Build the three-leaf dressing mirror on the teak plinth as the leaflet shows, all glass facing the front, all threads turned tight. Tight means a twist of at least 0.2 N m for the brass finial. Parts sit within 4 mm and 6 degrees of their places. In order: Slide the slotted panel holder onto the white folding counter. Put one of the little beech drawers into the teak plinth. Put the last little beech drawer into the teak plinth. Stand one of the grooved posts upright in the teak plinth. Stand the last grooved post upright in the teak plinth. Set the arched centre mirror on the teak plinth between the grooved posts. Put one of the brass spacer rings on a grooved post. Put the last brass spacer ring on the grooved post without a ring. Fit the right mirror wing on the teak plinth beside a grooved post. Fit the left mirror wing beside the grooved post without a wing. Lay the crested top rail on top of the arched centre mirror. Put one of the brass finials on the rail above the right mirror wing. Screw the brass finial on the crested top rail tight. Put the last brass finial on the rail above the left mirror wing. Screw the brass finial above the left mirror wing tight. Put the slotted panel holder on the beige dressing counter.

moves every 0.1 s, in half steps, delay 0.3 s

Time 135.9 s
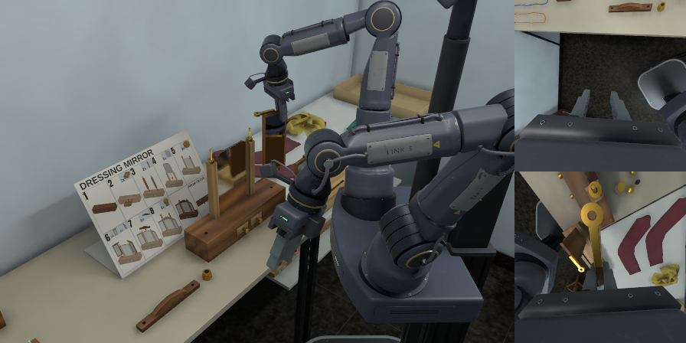C533 R517668586516598508455500589010e580585571 L508656413468594487557530576038e603587421

hold
hold
hold
hold
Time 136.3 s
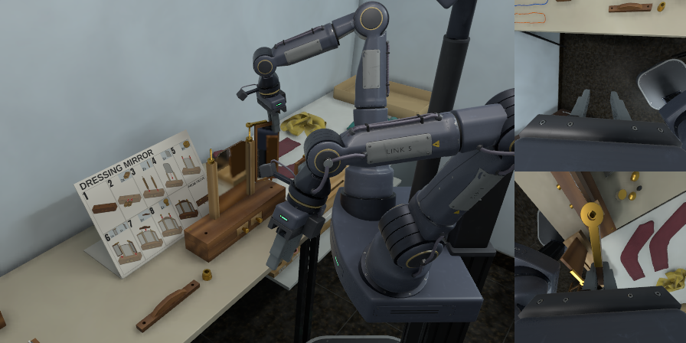C533 R513675583516598507457501590010e576588579 L508656413468594486557530576038e603587421

R502500500500502500500
R502504500
R504508500
R504508500
R502510500
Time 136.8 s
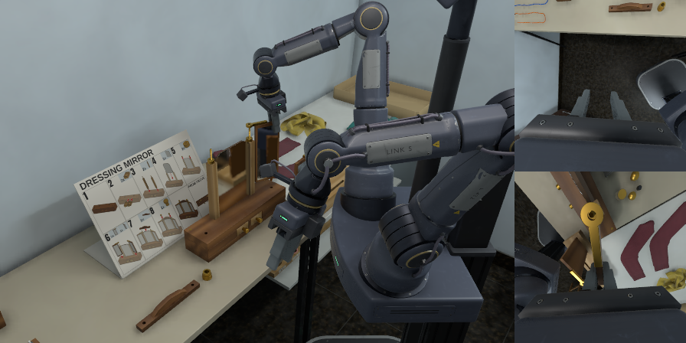C533 R513676583516598507458501591010e576588579 L508656413468594486557530576038e603587421

R500510500
R500508500
R502508500
R502510498
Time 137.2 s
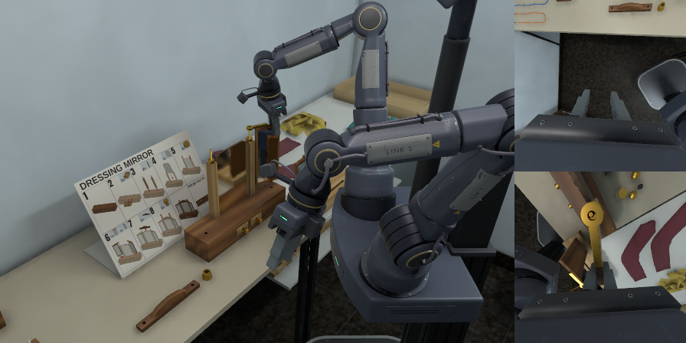C533 R513678584516598507458501591010e575589580 L508656413468594486557530576038e603587421

R502510498
R502508500
R502508500
R502510500e497506512
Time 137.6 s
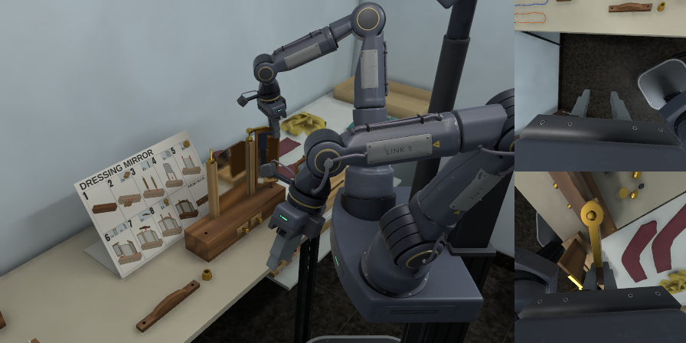C533 R513681583516598507458501591010e574589581 L508656413468594486557530576038e603587421

R502510500
R502510500
R500508500
R500508500
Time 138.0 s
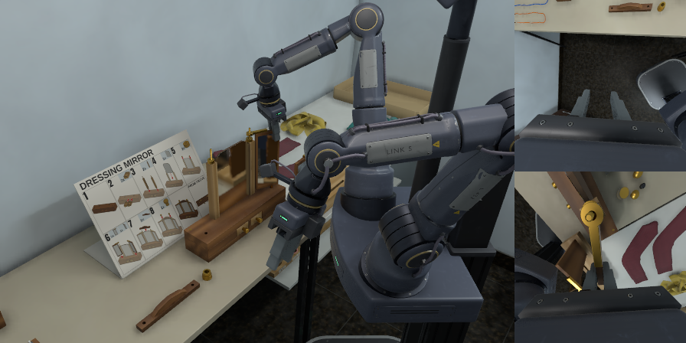C533 R513683584516598507458501591010e574590583 L508656413468594486557530576038e603587421

R502508498
R502506498
R502498500
hold
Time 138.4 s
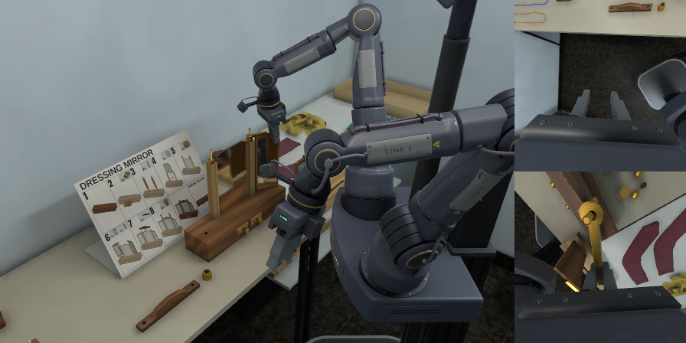C533 R513685584516598507458501591010e573591585 L508656413468594486557530576038e603587421

hold
hold
hold
hold
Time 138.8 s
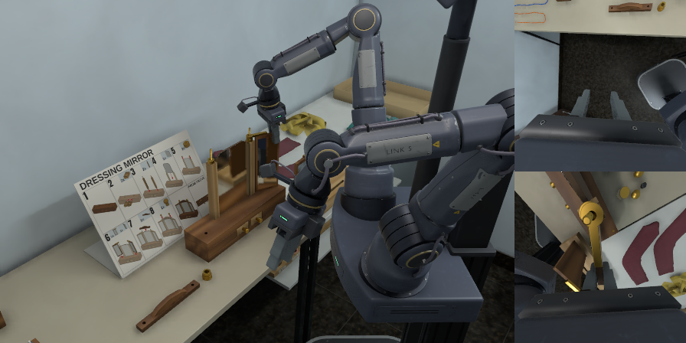C533 R513685584516598507458501591010e573591585 L508656413468594486557530576038e603587421

R502498500502500500514
hold
hold
R502500500
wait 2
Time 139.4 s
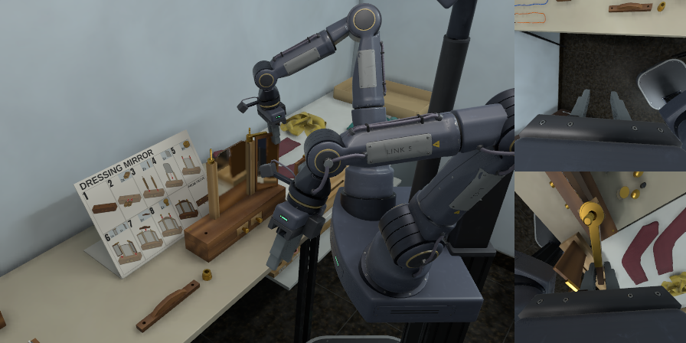C533 R513685584516598507458500591022e573591585 L508656413468594486557530576038e603587421

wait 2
R498472496
R493442495498500502508
R499418488496496504500
R512412481493488507500
R539432464487476511500
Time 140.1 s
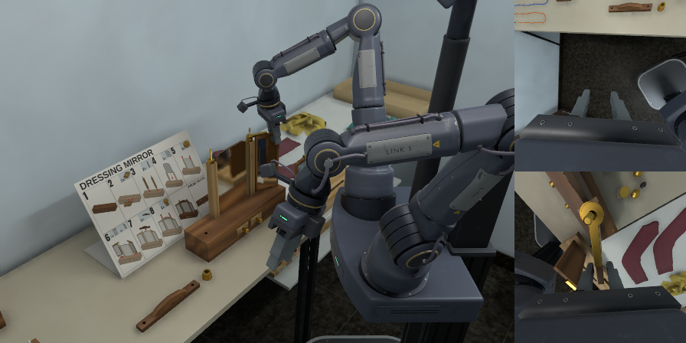C533 R513683584516598508458500591024e573591584 L508656413468594486557530576038e603587421

R566460452484470518500e581470356
R575500447482466522500
R574536449480462526500
R555566461484464524500
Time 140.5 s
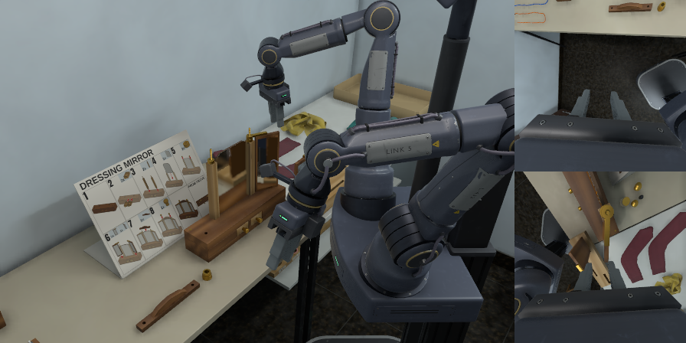C533 R516667579510599503449503586032e583583565 L508656413468594486557530576038e603587421

R536580473488470519500
R515570485493482511500
R503552492
R498526496500498502500
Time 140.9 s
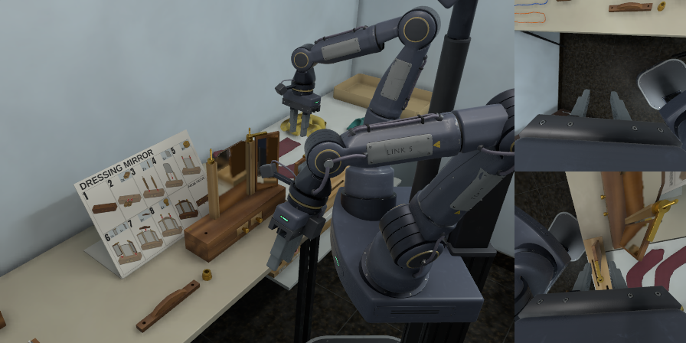C533 R530673568493599491428502570032e599583545 L508656412468594487557530576038e603587421

hold
hold
hold
R498518498500500498500
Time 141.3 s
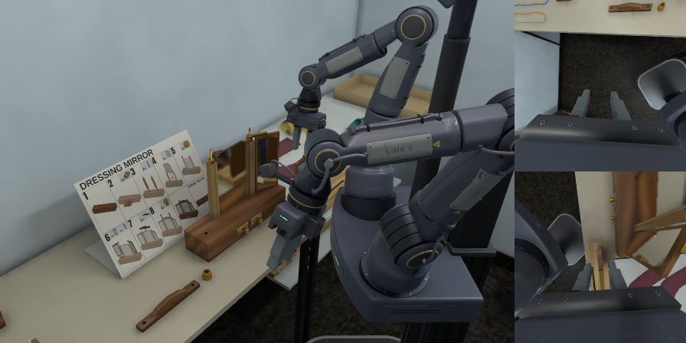C533 R532684566489598487423500564032e598583549 L508656413468594487557530576038e603587421

R495540494
R495558490
R495560490
R495550490
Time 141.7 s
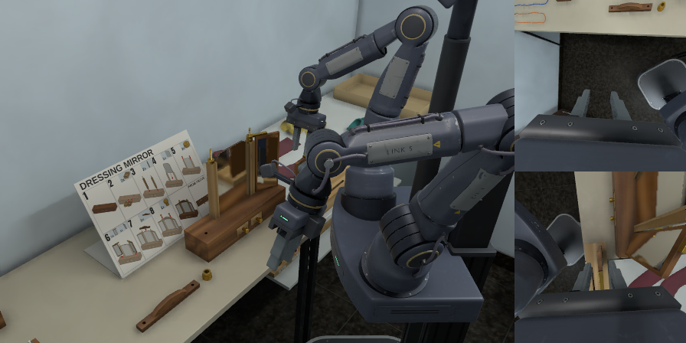C533 R531686566489599487423500564032e597583551 L508656413468594487557530576038e603587421

R495538492500498500500
R498518496
R500504498500500500500
hold
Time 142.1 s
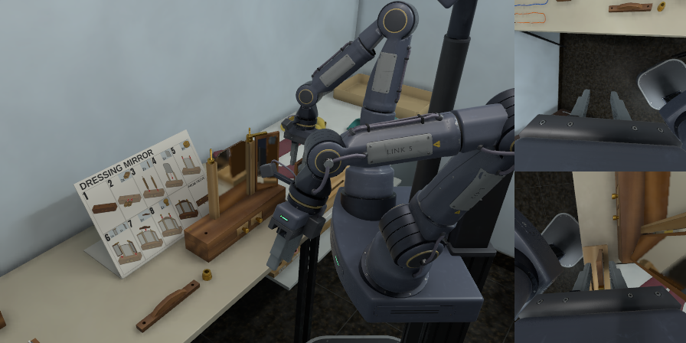C533 R530698564490599486423501564032e588583561 L508656413468594487557530576038e603587421

hold
R502500502500500500468
hold
R500500500
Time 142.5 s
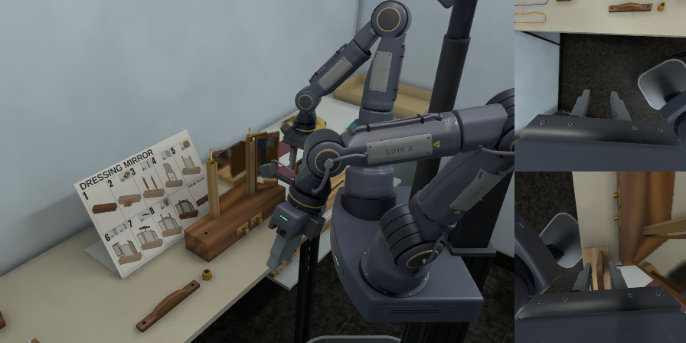C533 R530700563490599486422501563032e586583564 L508656413468594487557530576038e603587421

hold
hold
hold
hold
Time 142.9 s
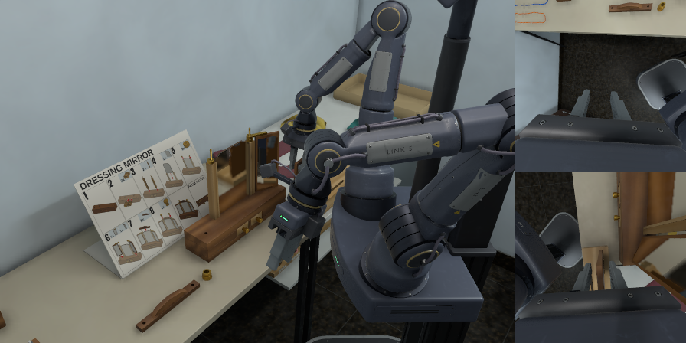C533 R530701563490599486422501563031e586583564 L508656413468594487557530576038e603587421

hold
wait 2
R502476502
R502450502e535494447
R502432500e546496433
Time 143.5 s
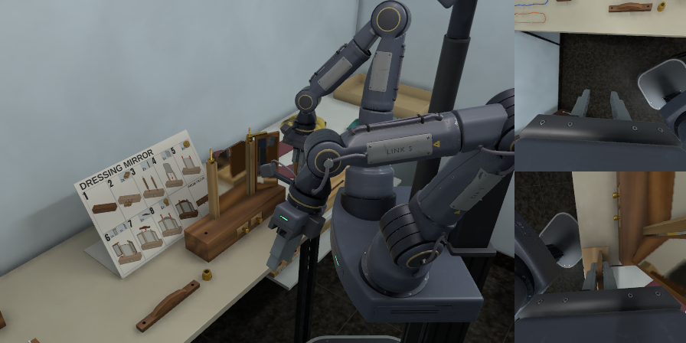C533 R530701563490599486422501563010e586583564 L508656413468594487557530576038e603587421

R500426496
R487418485
R469414473
R447426449
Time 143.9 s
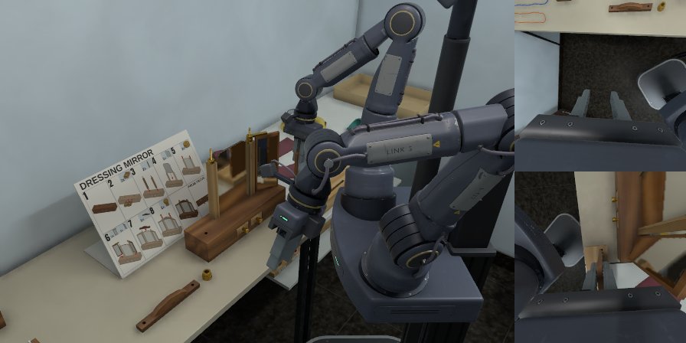C533 R530690563490599486423501563010e592582555 L508656413468594486557530576038e603587421

R429446426e471496533
R419466409500500500500e441496560
R421484405500500500500
R434500416
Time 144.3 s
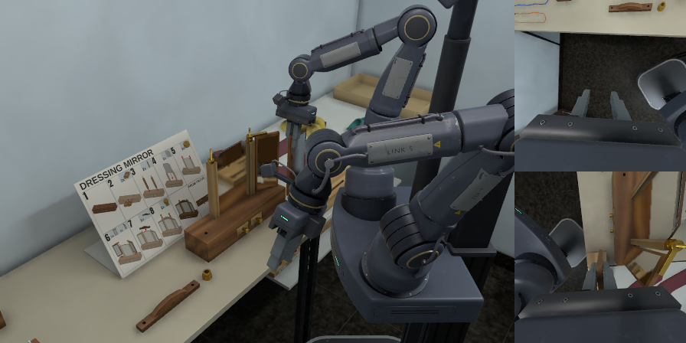C533 R521673555490599487422501563010e598583551 L508656413468594486557530576038e603587421

R445508425e380546640
R449516424496498502500
R442526411498492502500
R431530406500486500500
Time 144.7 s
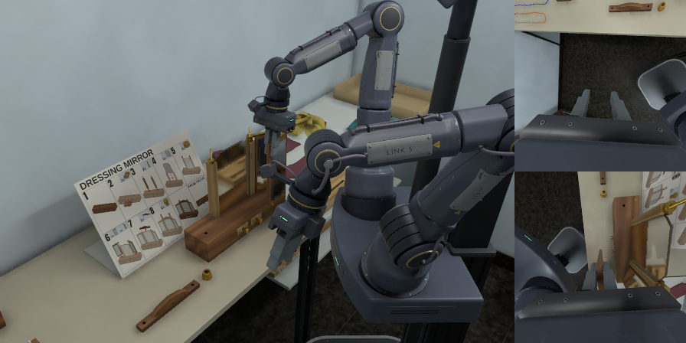C533 R505671534491599487422501563010e575588578 L508656413468594487557530576038e603587421

R421524411500478500500
R411510430500472500500
R402490463498470502500
R400472499498472502500
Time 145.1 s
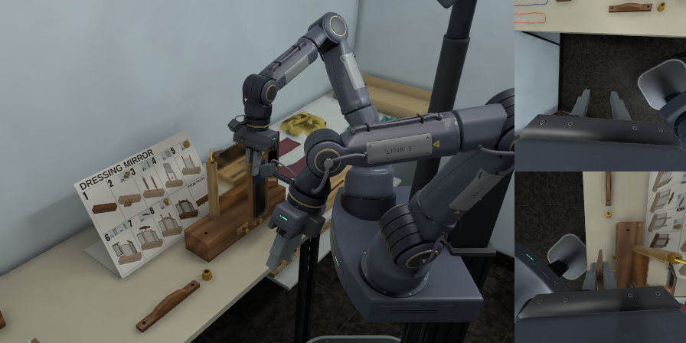C533 R492676517492599486417501556010e548598586 L508656413468594486557530576038e603587421

R404456529498474502500e451540492
R421460541498476500500
R442486542500482502500
R463510530500488502500
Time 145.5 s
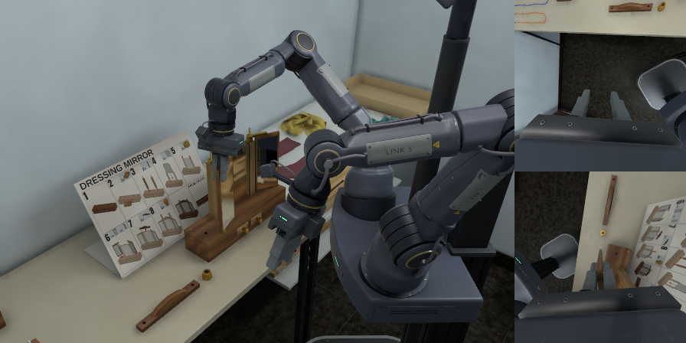C533 R470673511494599484407501537010e526609580 L508656413468594486557530576038e604587421

R483526514
R496528504500498500500
R502516502
hold
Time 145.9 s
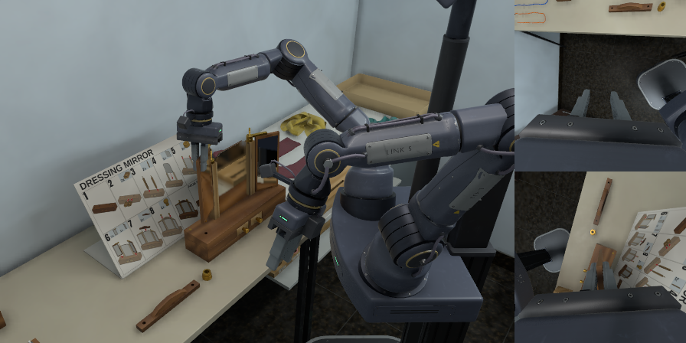C533 R459672519496598483403501526010e521616580 L508656413468594487557530576038e604587421

R504498500
hold
hold
hold
R504500500
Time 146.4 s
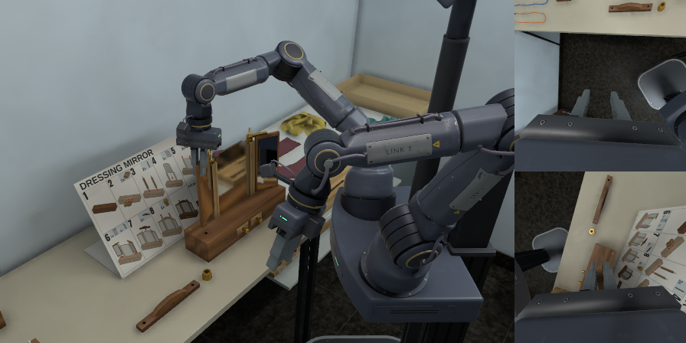C533 R459675519496598483403501525010e520617581 L508656413468594487557530576038e604587421

R504504500
R504508500
R504510502
R502508502
R502508502
R502508500
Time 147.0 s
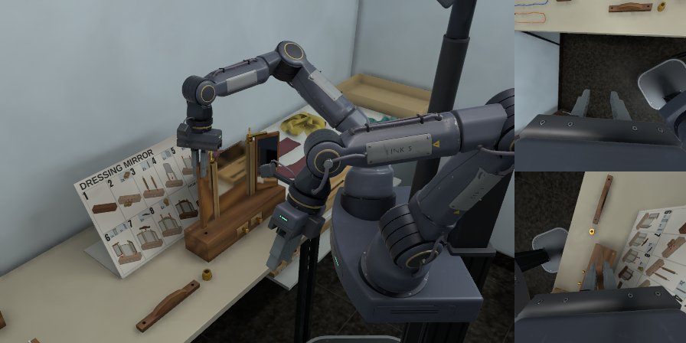C533 R459677519496598483403501525010e520617581 L508656413468594487557530576038e604587421

R502510500
R502510500
R502508502
R502508502
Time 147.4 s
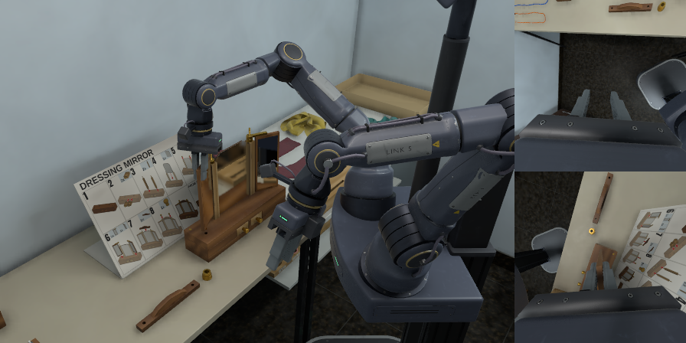C533 R459679519496598483403501525010e519618581 L508656413468594487557530576038e604587421

R502508500
R502508500
R502508500
R502508502
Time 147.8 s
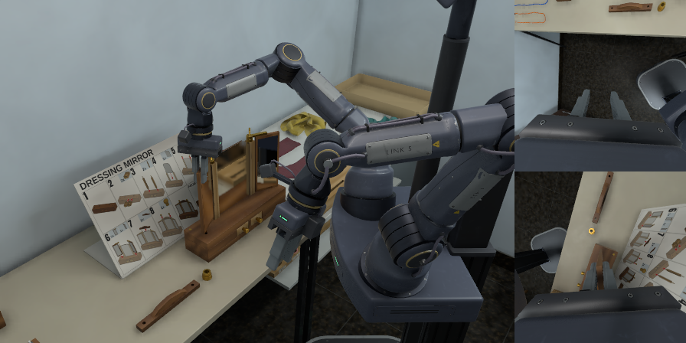C533 R459682519496598483403501525010e519619582 L508656413468594487557530576038e604587421

R504508500
R504508500
R502508500
hold
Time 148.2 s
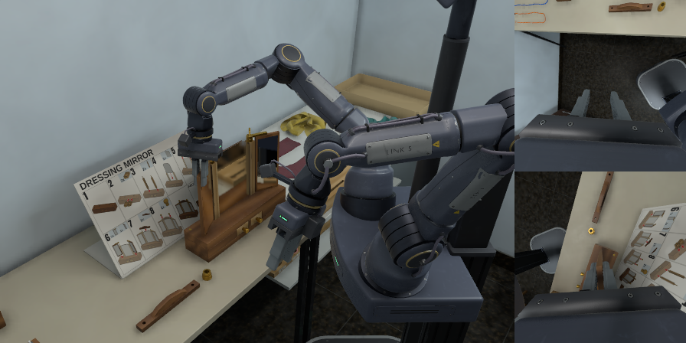C533 R459684519496598483403501525010e519619582 L508656413468594487557530576038e604587421

R502498500500500500500
hold
hold
hold
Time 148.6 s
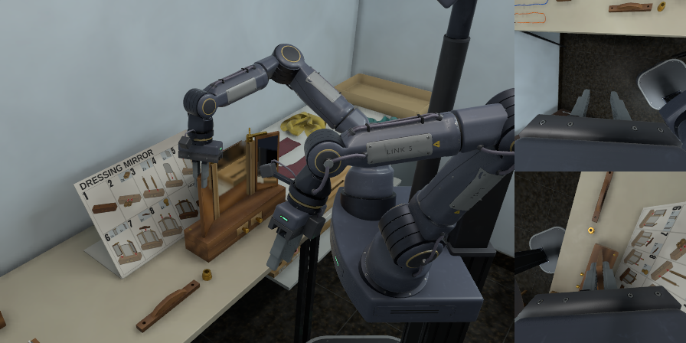C533 R459685519496599484403500525010e518620582 L508656413468594487557530576038e604587421

hold
hold
R502498500500500500514
hold
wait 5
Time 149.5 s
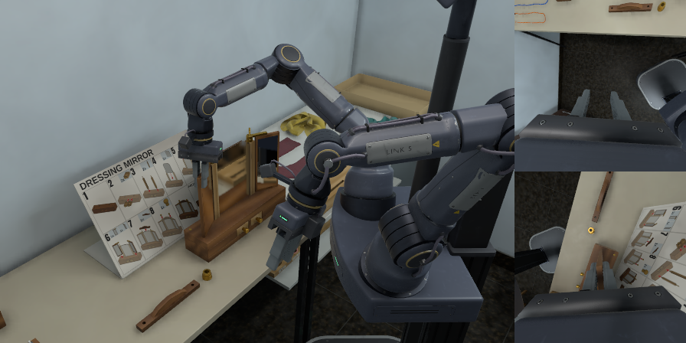C533 R459685519496599484403500525010e518620581 L508656413468594487557530576038e604587421

hold
R503476506
R505450510498502502516
R505430508
R502428502500502500500
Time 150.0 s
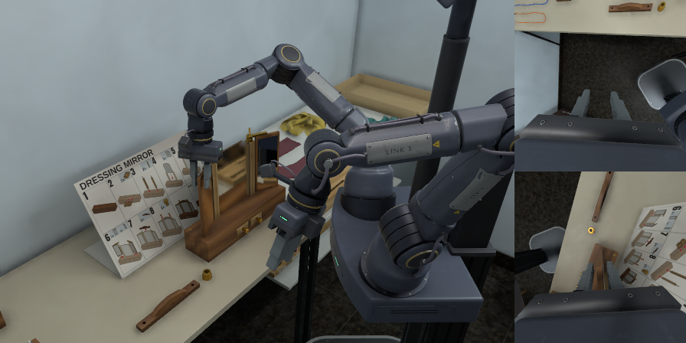C533 R459685519496599484403500525024e518620581 L508656413468594487557530576038e604587421

R494456476500504502500
R485494449500508504500
R479530424500512504500e460520454
R473552408501514506500e453528444
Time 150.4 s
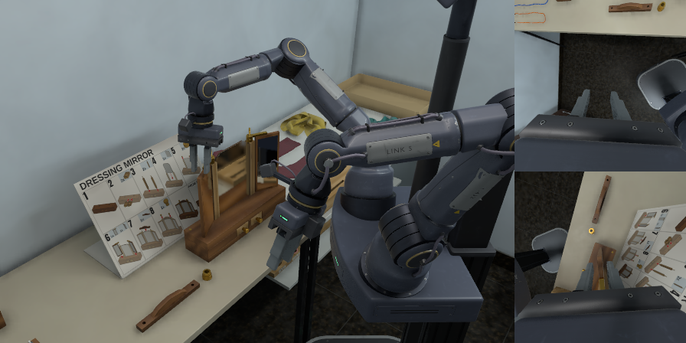C533 R459672520495598483404500527032e522615581 L508656413468594486557530576038e604587421

R473566408499518508500e454530440
R476572410499520510500
R478578416499520510500
R479586420497520510500
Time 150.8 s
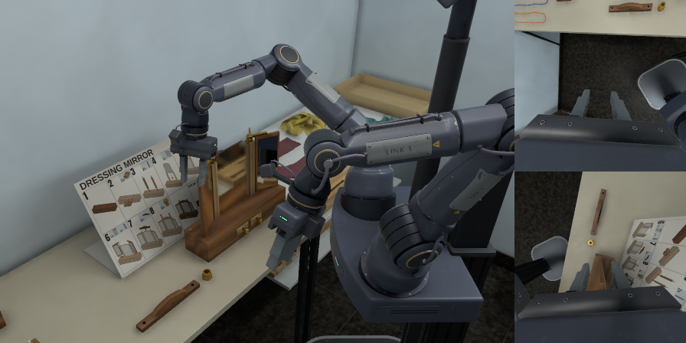C533 R454677505491598484406497534040e514618571 L508656413468594486557530576038e604587421

R479588430497518510500
R484596433497518510500e468548441
R486600439495518509500
R489604447495516509500
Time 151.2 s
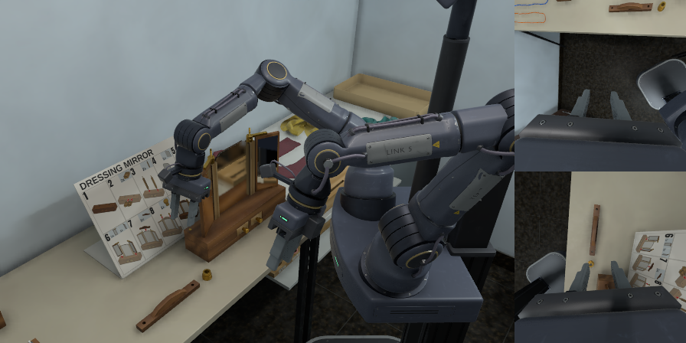C533 R449694486482597485413491548040e506624557 L508656412468594486557530576038e604587421

R486596459497514508500
R485588471499510506500
R485564487498506502500
R489544495
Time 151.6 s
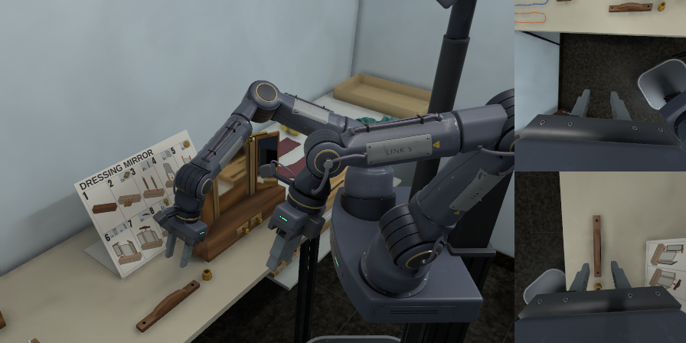C533 R446715473475596486420488559040e500634544 L508656412468594487557530576038e604587421

R496520500
R500504500
hold
hold
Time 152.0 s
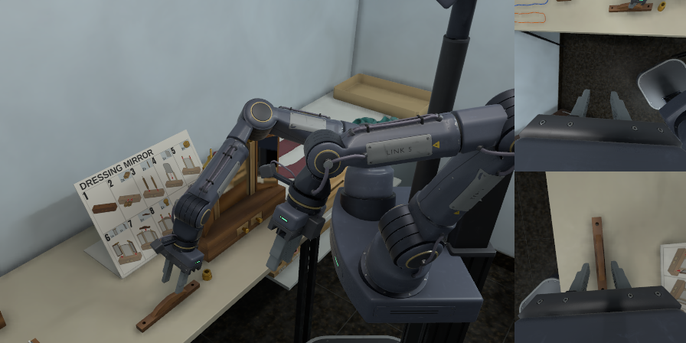C533 R442730468472595486424486563040e498643537 L508656412468594487557530576038e604587421

R496524498498500502500e494524497
R487548495
R486554495
R489542495
R496522496
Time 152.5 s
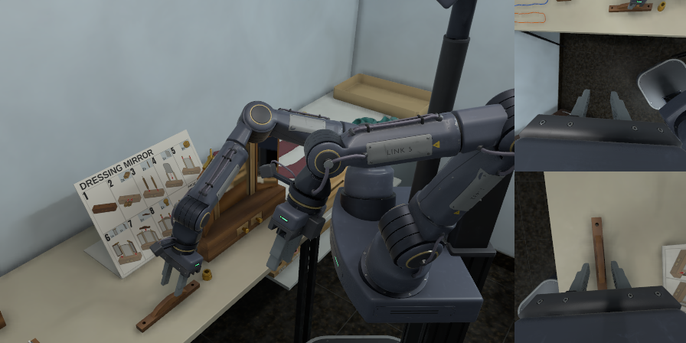C533 R442733468471595486424486563040e497645536 L508656412468594487557530576038e604587421

hold
R500498502
hold
R502498502500500500460
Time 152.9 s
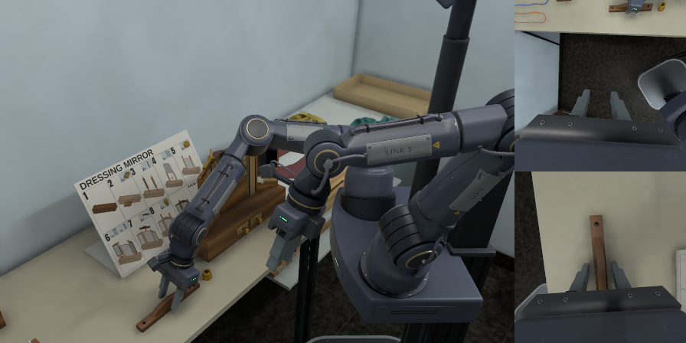C533 R439742466471595486424486563040e496653533 L508656412468594487557530576038e604587421

hold
R502498502
hold
hold
hold
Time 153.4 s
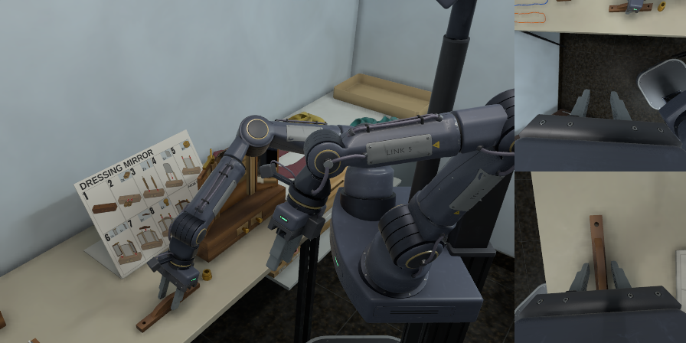C533 R439742466471595486424486563038e496653533 L508656412468594487557530576038e604587421

hold
hold
R502472502
R504442504
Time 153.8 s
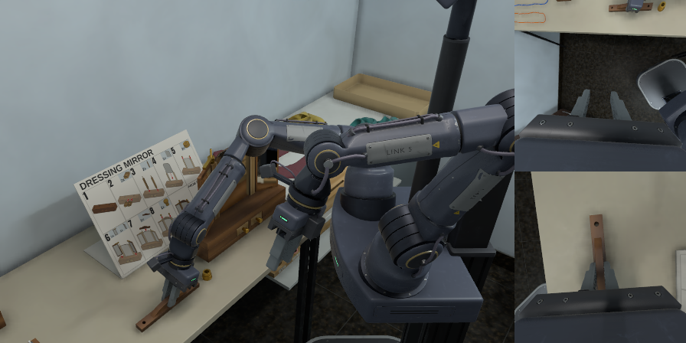C533 R439742466471595486424486563013e496653533 L508656412468594487557530576038e604587421

R517410506
R531390513e514430539
R548382522498500498500e521420552
R561386531498500496500
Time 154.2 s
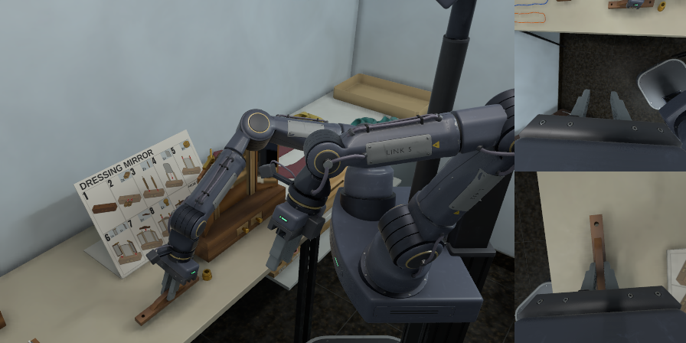C533 R439735467471595486424486563013e497649534 L508656412468594487557530576038e604587421

R567388532498500496500
R565390532498500496500
R564388540498500496500
R563394548498500496500e550438564
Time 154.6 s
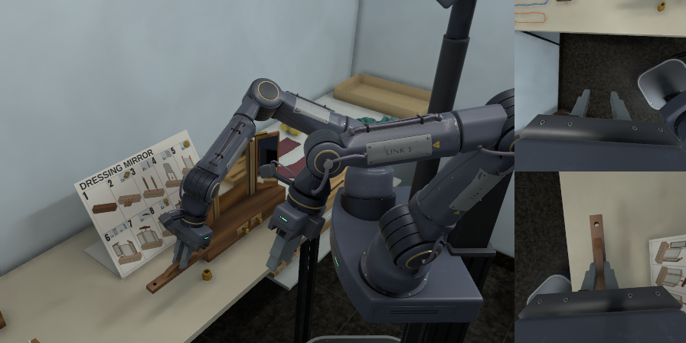C533 R450710471472595484424488563013e502631544 L508656413468594487557530576038e604587421

R560398559498500496500
R557400569497500494500
R552408580497500494500
R544416588498502496500
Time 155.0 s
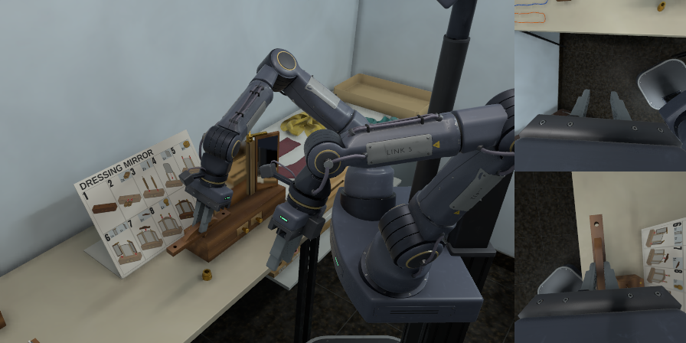C533 R463687480474595483423490563013e512615556 L508656412468594487557530576038e604587421

R537422601498500496500e583464575
R532432609498500496500e587472570
R525448616498500496500e590476560
R519454623498500496500e593478550
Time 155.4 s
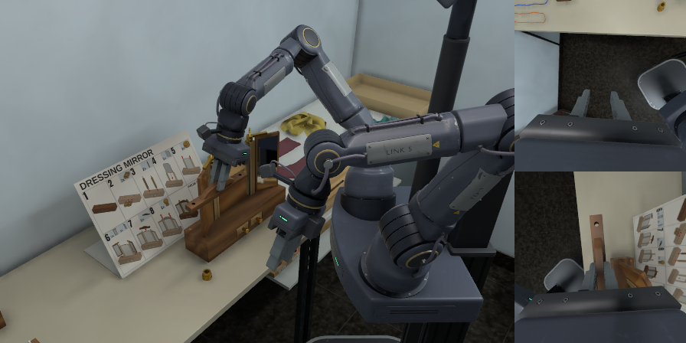C533 R473668498476595481424494564013e528603572 L508656413468594487557530576038e604587421

R511466623498500496500e584484536
R506472626498500496500
R502480628498500496500
R501488620
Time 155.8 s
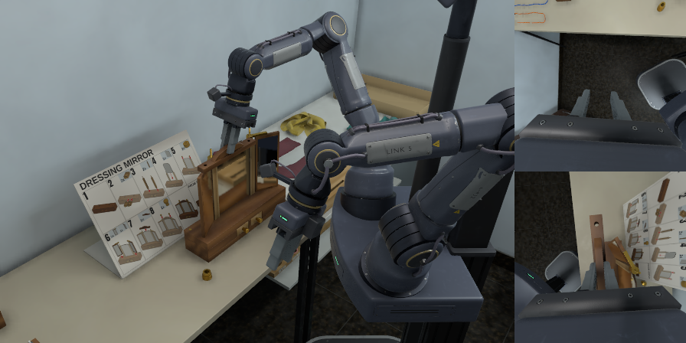C533 R478657523478595479423497564013e548598585 L508656413468594487557530576038e603587421

R501508598500500498500
R500528570
R499538536e502512518
R501536512500502500500
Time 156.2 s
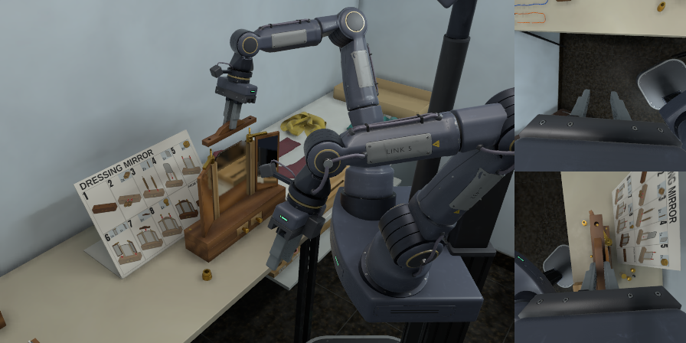C533 R478654550480595477423499564013e562595589 L508656413468594487557530576038e603587421

R502522502
R502506500500500500500
R502500500
hold
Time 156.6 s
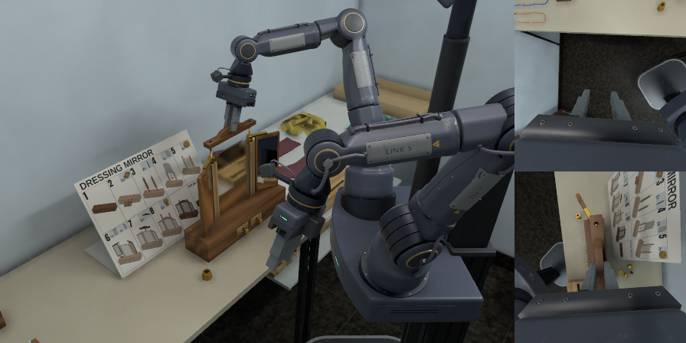C533 R478662557481595477424500565013e564597592 L508656413468594486557530576038e603587421

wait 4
R504496498
hold
hold
hold
R502500500
